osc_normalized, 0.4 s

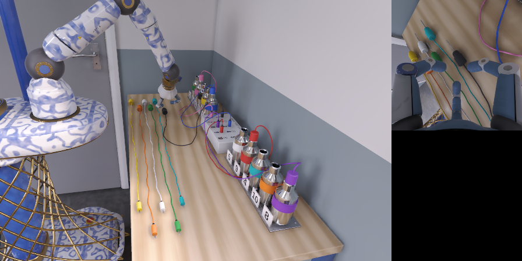R 497 278 79, -1 61 -79, 26 -76 -59, 44, tips 0 -30 133, 26 15 133, -26 15 133. Base. Camera 320 -914 559, 25 85 -47, 97 -25 6

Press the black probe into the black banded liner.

[-0.002, 0.039, -0.184, 0.072, 0.231, -0.309, 0.38, 0.000, 0.000, 0.000, 0.000, 0.000, 0.000, 0.000, 0.000, 0.000, 0.000, 0.000, 0.000]
